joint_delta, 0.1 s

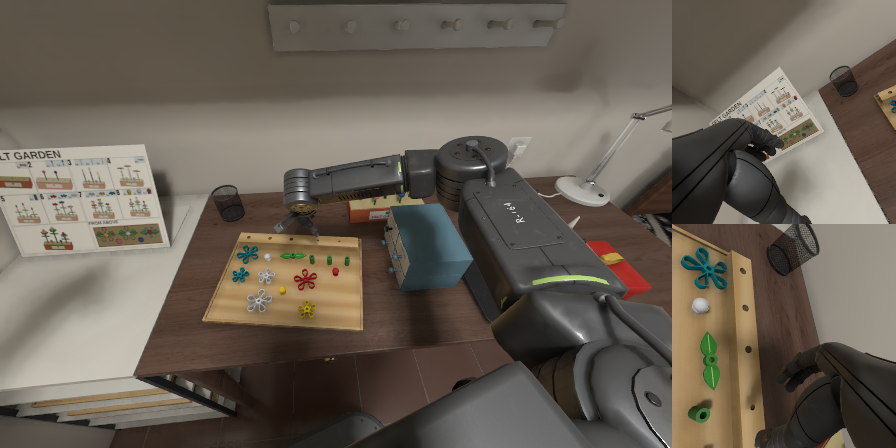R joints 90 29 -105 93 58 -71 52, 577 -123 107, -10 -34 -94, 95 23 -19, 47, tips 12 9 105, 20 69 106, 5 69 106, -9 33 55, -18 33 50. L joints 156 77 -133 119 88 -74 40, 459 337 352, 0 0 -100, -100 0 0, 81, tips 13 10 103, 18 -89 104, 3 -90 105, -11 -90 102, -24 -88 86. Torso joints 669. Base. Head -21 46. Camera 129 -27 590, 65 -25 -72, -35 -93 0

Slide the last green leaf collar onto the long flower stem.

R484442472497489497491499t500500500i500500500m500500500r500500500l500500500 L501499501499501499500500 B500500500
